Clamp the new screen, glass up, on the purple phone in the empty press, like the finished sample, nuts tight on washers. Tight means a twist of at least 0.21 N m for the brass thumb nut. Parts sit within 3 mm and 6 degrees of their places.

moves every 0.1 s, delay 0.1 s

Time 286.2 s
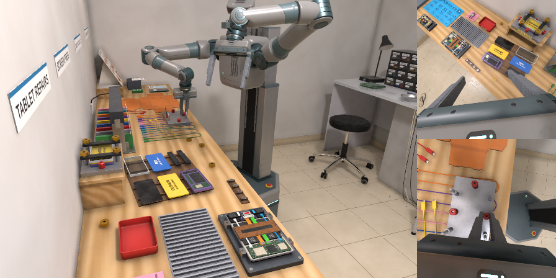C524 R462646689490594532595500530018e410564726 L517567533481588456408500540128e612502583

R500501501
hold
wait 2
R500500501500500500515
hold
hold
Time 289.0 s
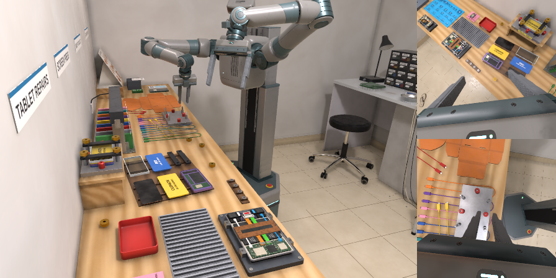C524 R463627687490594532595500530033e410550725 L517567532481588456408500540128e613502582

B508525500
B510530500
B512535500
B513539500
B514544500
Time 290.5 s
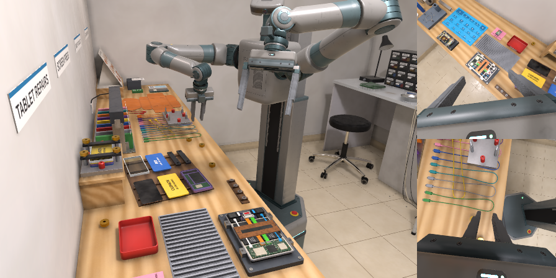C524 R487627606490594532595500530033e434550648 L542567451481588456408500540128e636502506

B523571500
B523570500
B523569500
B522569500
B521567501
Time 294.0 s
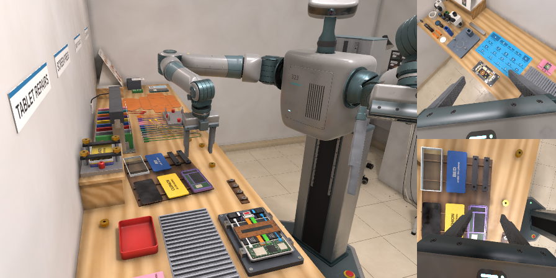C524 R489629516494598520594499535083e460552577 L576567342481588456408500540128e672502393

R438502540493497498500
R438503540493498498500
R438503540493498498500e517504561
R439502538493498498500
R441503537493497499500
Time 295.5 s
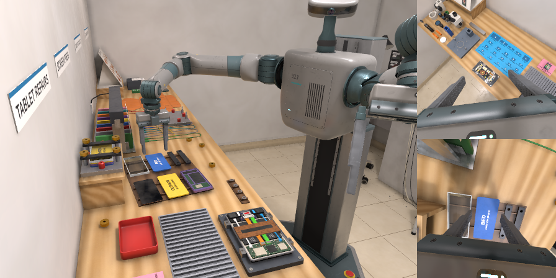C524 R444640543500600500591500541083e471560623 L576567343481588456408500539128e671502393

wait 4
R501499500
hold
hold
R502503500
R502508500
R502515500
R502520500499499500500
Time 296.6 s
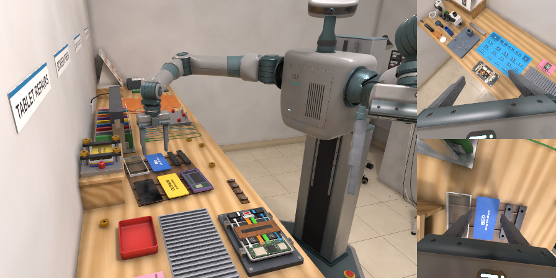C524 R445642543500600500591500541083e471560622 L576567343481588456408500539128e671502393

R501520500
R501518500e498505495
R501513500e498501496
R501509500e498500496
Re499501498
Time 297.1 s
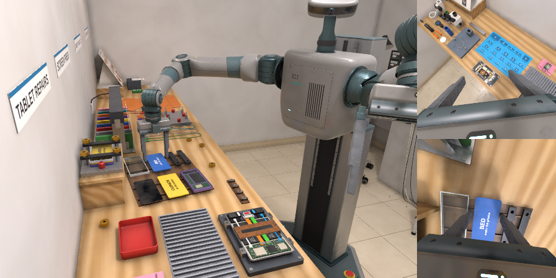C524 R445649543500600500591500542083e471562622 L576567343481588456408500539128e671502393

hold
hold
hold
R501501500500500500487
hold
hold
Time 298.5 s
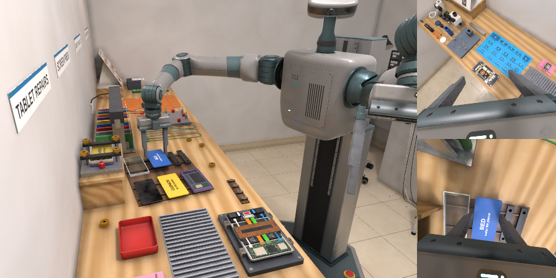C524 R445643543500600500591500542074e471560623 L576567343481588456408500539128e671502393

R502455550
R503465561
R503478568500502499500
R503486571
R504493573501502499500
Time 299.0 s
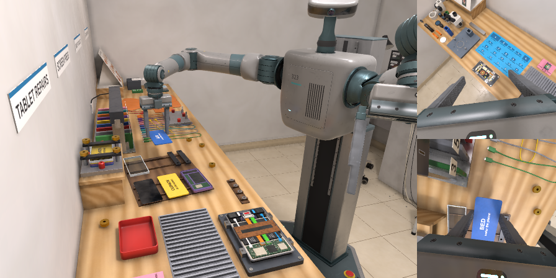C524 R445627562500600499592501540074e481556639 L576567343481588456408500539128e672502393

R504496574501502500500
R504499574
R504499574
R504499574500502500500
R503499574
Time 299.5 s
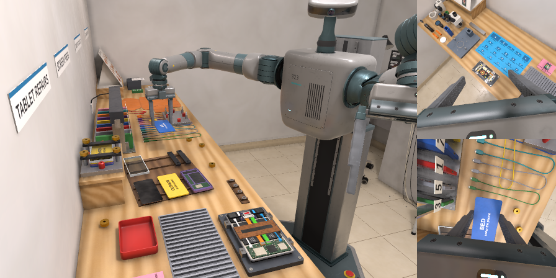C524 R446625590500600500593500538074e498558658 L576567343481588456408500539128e671502393

R503499574500502500500e542506528 Le499499500
R503499574501502500500e540506525
R504499573e538508521
R504500573501502500500
R504500574
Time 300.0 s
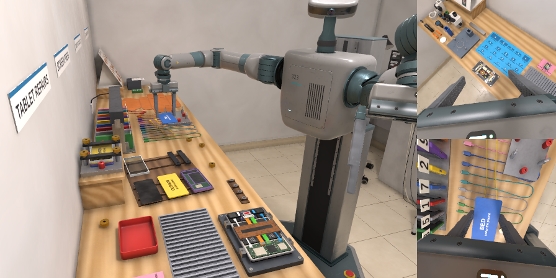C524 R446625617500600499593500536074e515560670 L576567343481588456408500540128e671502393

R504499574
R504499574501502501500
R504498574e525504510
R503499574501502501500e521503508
R504499574500502500500e517503506
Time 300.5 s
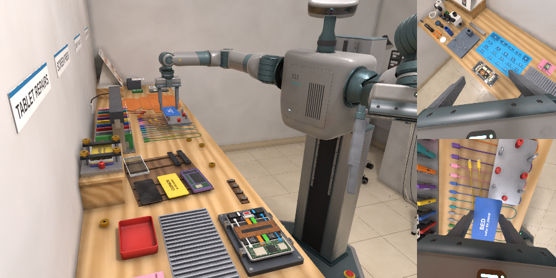C524 R447626648500600500594500534074e527561676 L576567343481588456408500539128e671502393

R504499573e512502504
R504500573501502500500e506502502
R503506568
R503513562
R503524547501501500500
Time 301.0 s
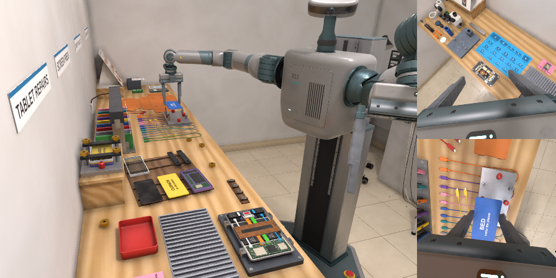C524 R447626675500600499595500532074e532562677 L576567343481588456408500539128e671501393

R502531532
R501533517
R501530508501501501500e498506500
R501523502e498505500
R502517500e501507500
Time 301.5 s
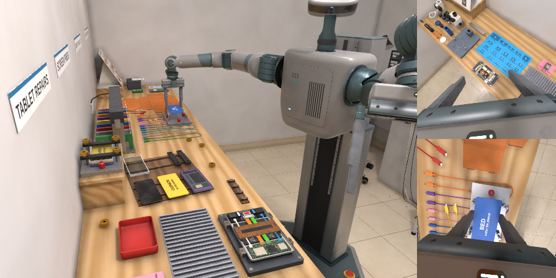C524 R448638690501600500595499531074e531562677 L576567343481588456408500539128e671501393

R501509499e498503500
hold
hold
hold
R501499500
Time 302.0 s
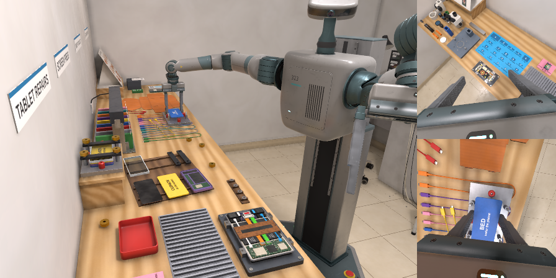C524 R448642690500600500595500530074e531564677 L576567343481588456408500540128e671502393

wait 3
R502499500
R504501502
R505502503
R505503503
R503504502
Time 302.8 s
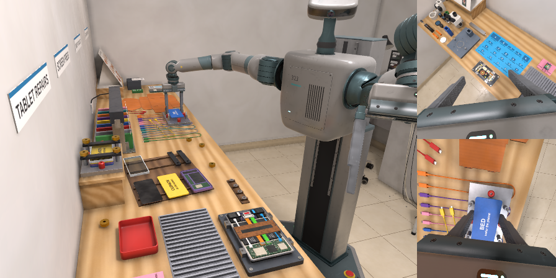C524 R448643691500600500595500530074e531564677 L576567343481588456408500539128e671502394

R502505501
R501505500
R501505500500499500500
R501505500
R501506500
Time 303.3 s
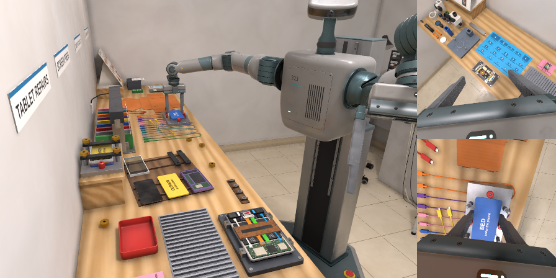C524 R449645691500600500595500530074e531564677 L576567343481588456408500539128e671502394

R501506500
R501505500
R501505500
R501504499
hold
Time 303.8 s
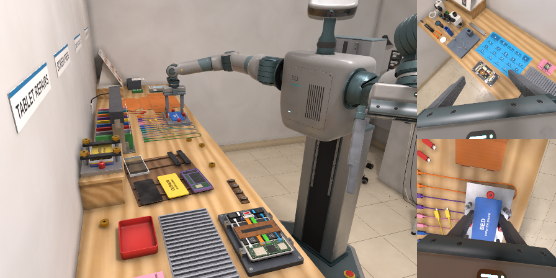C524 R449648691500600500595500531074e531564677 L576567343481588456408500539128e671502394

hold
R501499500
hold
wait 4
R501499500500500500510
R501499500500500500509
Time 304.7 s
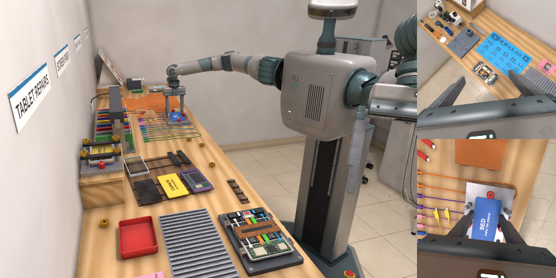C524 R449649691500600500595500531074e531564677 L576567343481588456408500539128e671502394

hold
hold
R501497500
R501491500
R501482500
R501468500
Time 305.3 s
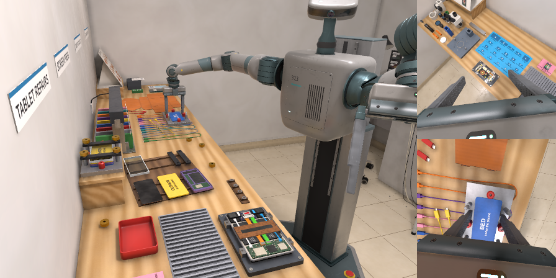C524 R449648691500600500595500531083e531564677 L576567343481588456408500539128e671502394

R502454497
R503445487e508492503
R506444475e510493504
R510454458500499500500e513496504
R513468444e513498504
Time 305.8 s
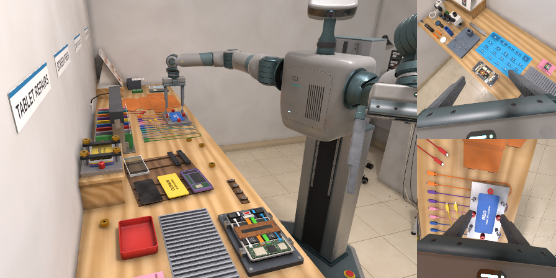C524 R449632688500600500595500531083e534561678 L576567343481588456408500539128e671503394

R515482433e510501503
R516492428499499499500
R516496426
R516498425499498500500
R516499425e494501498
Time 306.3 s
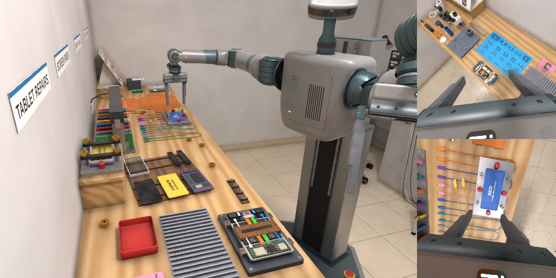C524 R454624664500600501595500532083e538561679 L576567343481588456408500539128e671502394

R516499425499498500500e487502496
R516500425e483501495
R516500425e478500493
R516500425499499499500e473500491
R516499425e467499488
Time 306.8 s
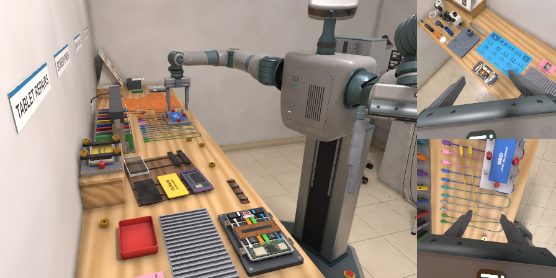C524 R460624638500600501594500534083e533561678 L576567343481588456408500539128e671503394

R516499425499498499500e462498485
R517499425e459498482
R517500426
R516499426499499500500
R516499427
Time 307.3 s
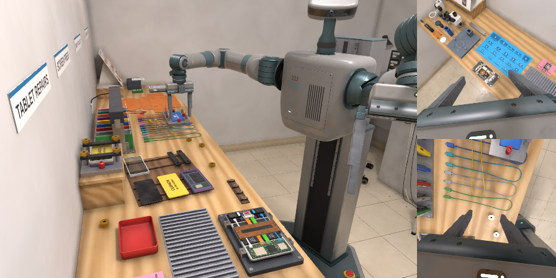C524 R466624606500600501594500535083e519560672 L576567343481588456408500539128e671502394

R516499426499498500500
R516499426
R516499426
R516499427499499500500
R516499427499498500500e444495442 Le499499500
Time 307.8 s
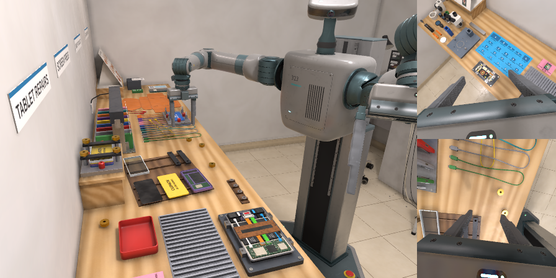C524 R472623579500600501593500537083e497559657 L576567343481588456408500539128e671502394

R516499427
R516499427
R516499427
R515499427499499500500
R515499427499498500500e462495422
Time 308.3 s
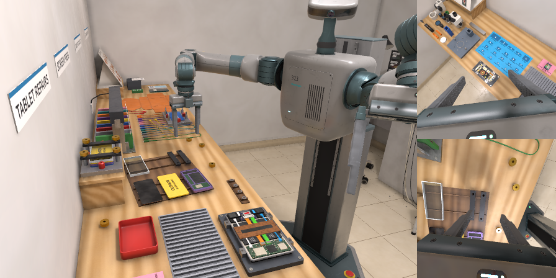C524 R478623548500600501592500538083e476557632 L576567343481588456408500539128e671502394

R515501427 Le498501499
R515505429e472499422
R514510434499499500500e478505426 Le498497498
R513521445e485514437
R510529457499499500500e491518450
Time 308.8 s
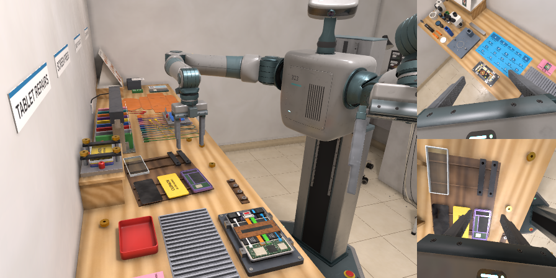C524 R484625519500600501592500540083e463556601 L576567342481588456408500539128e671502393

R507532472499499500500e495520468
R504531484e498519480
R502526493e499515492
R501519498
R500512500
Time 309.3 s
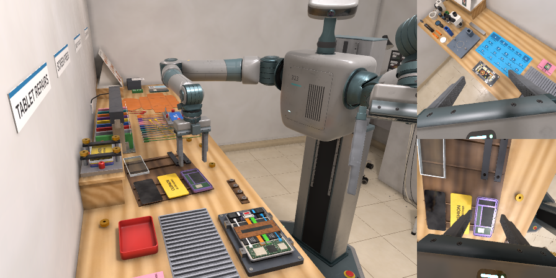C524 R487636507500600500591500541083e461562587 L576567342481588456408500539128e672502394

R500506501
hold
hold
hold
hold
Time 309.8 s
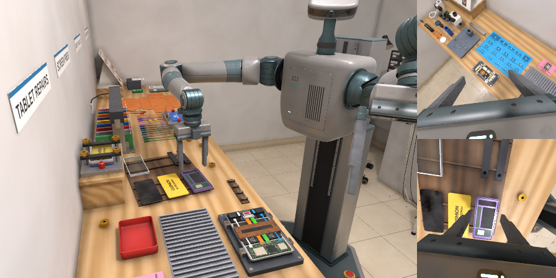C524 R487640507500600500591500541083e461564587 L576567342481588456408500539128e672503394

hold
R501503500
R500508499
R500515499
R500519498
R500520499
R500518500
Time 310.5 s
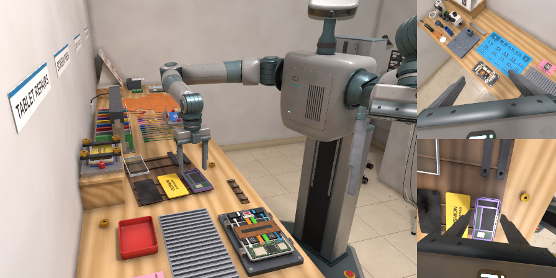C524 R487644506500600500591500541083e461566587 L576567342481588456408500539128e671503394

R501514501
R501509501
hold
R500502500
hold
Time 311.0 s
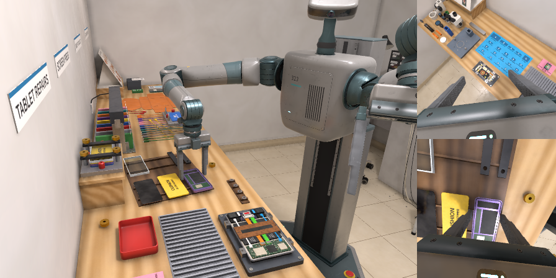C524 R487649506500600500591500541083e461570586 L576567342481588456408500539128e671503394

R500500501500499500486
hold
hold
R501499501500500500500
hold
hold
R501499501500500500490
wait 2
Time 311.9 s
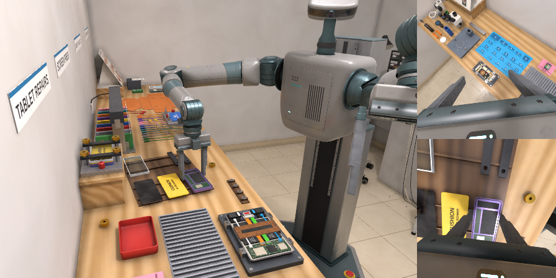C524 R487649506500600500591500542075e461570586 L576567342481588456408500539128e671503394

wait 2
R500492501
R500483501
R499468504
R498456509500501500500
R496448523
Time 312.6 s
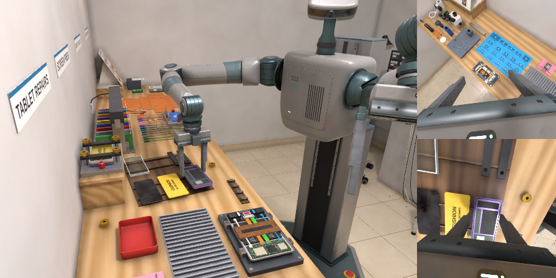C524 R487644506500600500591500542075e461568586 L576567342481588456408500539128e672503394

R494447537e505470539
R491455552500501500500e511474557
R489465563e517480568 Le497497499
R487478570500502499500
R487487573
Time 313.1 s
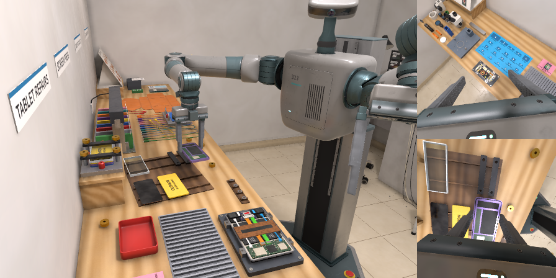C524 R484627520500600500591500541075e464557603 L576567342481588456408500539128e672502393

R487493574
R487496575501502500500
R487498575
R487499575
R487499575500501500500
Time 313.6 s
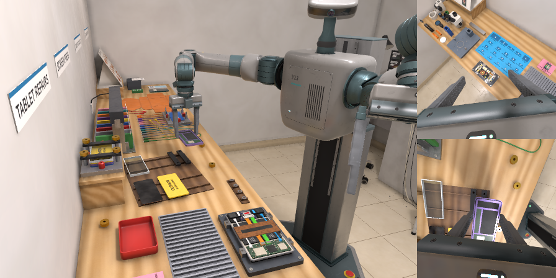C524 R478624549501600500592500539075e477557634 L576567343481588456408500540128e671502394

R487499575
R487499576500502501500
R487499576e558503549
R487499575501502500500e556504543
R487499575e555506537 Le498502500
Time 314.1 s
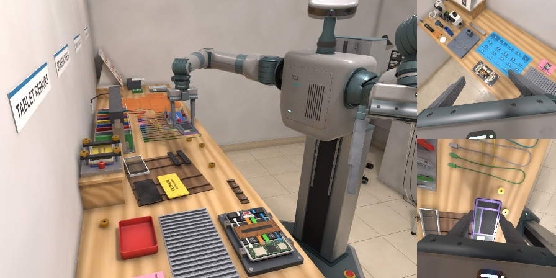C524 R471624581500600499593500537075e500558659 L576567343481588456408500540128e671502393

R486498575501502500500e553505532
R487499575e550504528
R487499575e546503523
R487499575500501501500e543504519
R487499575500502501500e539502516
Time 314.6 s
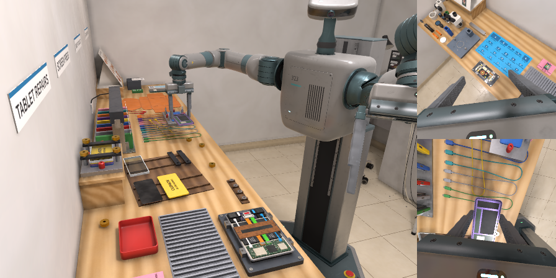C524 R465624611501600500594499535075e521560673 L576567343481588456408500540128e671503394

R487499575e535504513
R487499575
R487499575501501500500
R487499575501502500500
R487499575e514499504
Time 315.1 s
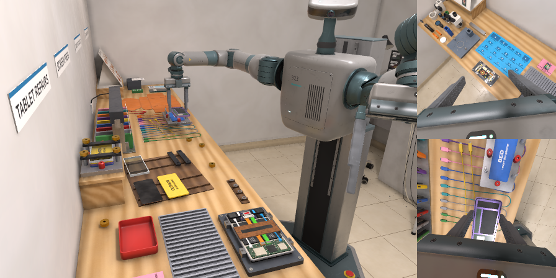C524 R459624640501600499594500534075e534561678 L576567343481588456408500539128e671503393

R487498575e507501502
R487498574e504502501
R487499574501501500500e497502499
R487501573501502500500
R487506570
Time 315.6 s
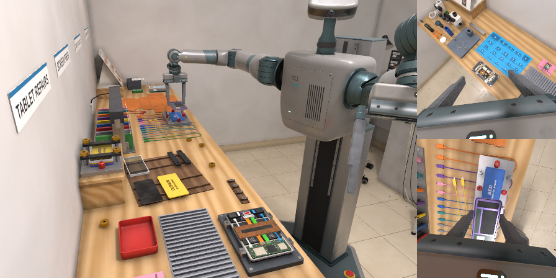C524 R454624667501600499595500532075e538561679 L576567343481588456408500540128e671503393

R488514564
R491524549501501501500
R494532534e490506497 Le499499500
R497535518
R498532508
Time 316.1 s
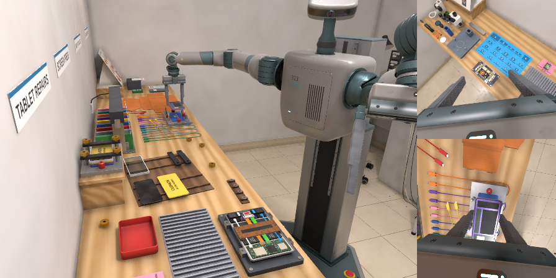C524 R449633691501600499595500530075e533561678 L576567343481588456408500540128e671503393

R500525502
R500518500
R501510500
hold
R501501499
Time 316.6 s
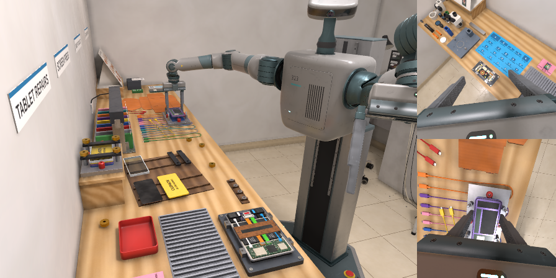C524 R449642692500600500595500530075e532563677 L576567343481588456408500539128e671502393

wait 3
R501498500
hold
R501499500500501500500
R501501499
R501503499
R501505499
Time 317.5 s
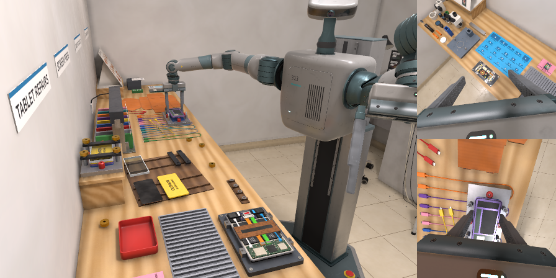C524 R449642692500600500595500530075e531563677 L576567343481588456408500539128e671502394

R501505499
R501505500
R502505500
R502505500
R501505500
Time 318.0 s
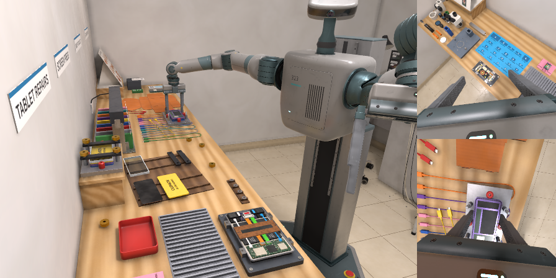C524 R449645692500600500596500529075e531563677 L576567343481588456408500539128e671502394

R501505500
R501504500
hold
R501498500
hold
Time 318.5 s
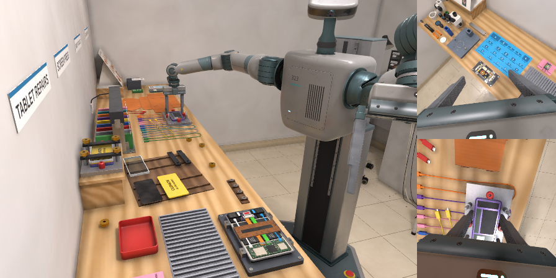C524 R449647692500600500596500530075e531563677 L576567343481588456408500539128e671502394

hold
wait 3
R501499500500500500510
R501499499500500500508
R502497499
R502492500
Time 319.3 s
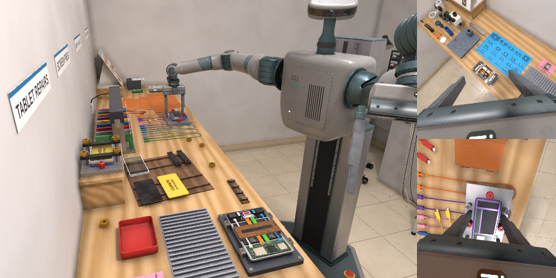C524 R449647692500600500596500530083e530563677 L576567343481588456408500539128e671502394

R502483500
R501469500
R501455497
R501447485e507494502
R502446470500499500497
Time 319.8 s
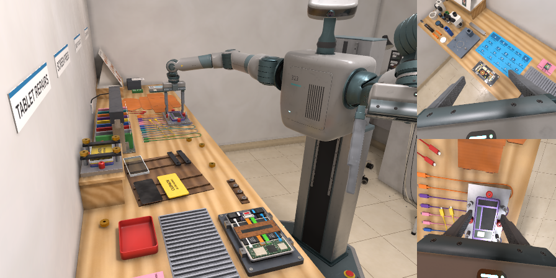C524 R449640692500600500596500529083e532561677 L576567343481588456408500539128e671502394

R502457452
R502471439
R503485430500499500500e499498500
R503493426e494501498
R503497424500499500500e491502497
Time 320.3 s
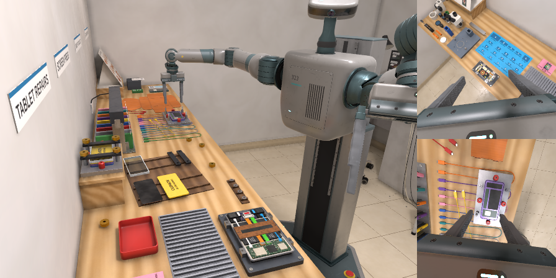C524 R449624674500600500595500530080e534559678 L576567343481588456408500539128e671502393

R502499423e485500495
R502500422499498500500e480500493
R503500422e475501490
R503500422
R503499423499499500500
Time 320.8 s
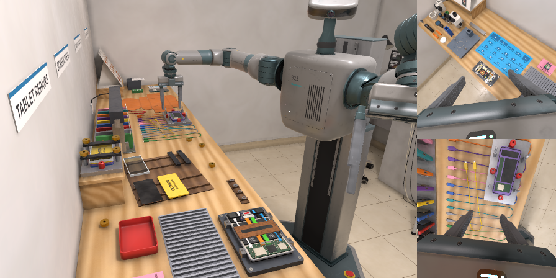C524 R450624644500600501595500532080e528560676 L576567343481588456408500539128e671502394

R503500424
R502500424499498500500
R502500424
R503499424
R503499424499499499500
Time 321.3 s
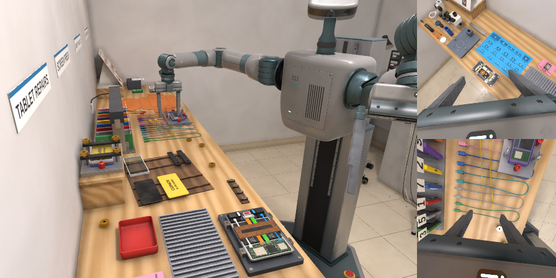C524 R451624614500600501594500534080e515559669 L576567343481588456408500539128e671502394

R503499424
R503499423500498500500
R503500424
R503500426e452498455 Le500500500
R502500431499499500500
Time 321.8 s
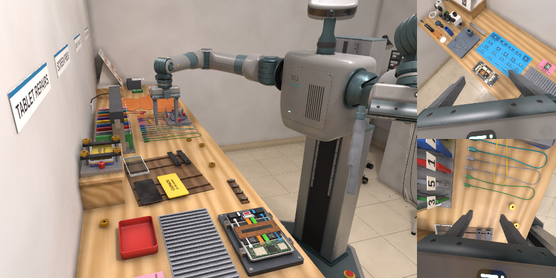C524 R452624583500600501594500535080e496559656 L576567343481588456408500539128e671502394

R502499443499499500500
R502499457
R502499475
R501499488
hold
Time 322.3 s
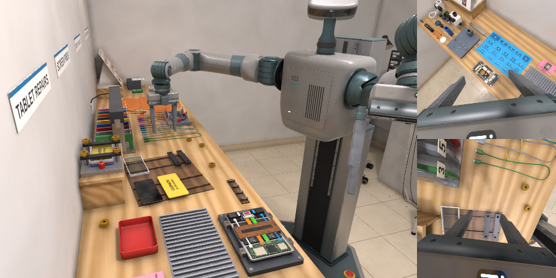C524 R452624562500600501593499536080e482558641 L576567343481588456408500539128e671502394

hold
hold
R501499492
R501499483
R501499466500499500500
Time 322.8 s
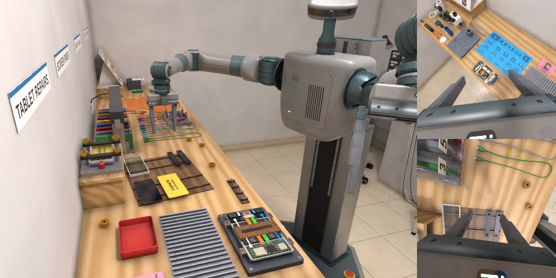C524 R453624560500600500593500536080e481558640 L576567343481588456408500539128e671503394

R501500451
R502500438
R502500431500499500500
R502499427e469498435
R502499426499498501500e472497432
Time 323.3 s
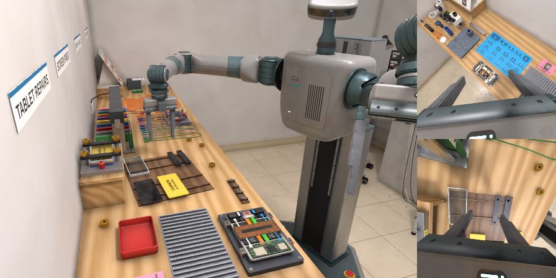C524 R453625539501600501593499537080e472558624 L576567343481588456408500539128e671502394

R502499426
R503499426
R503499426500499500500
R502499426500499500500
R502500426
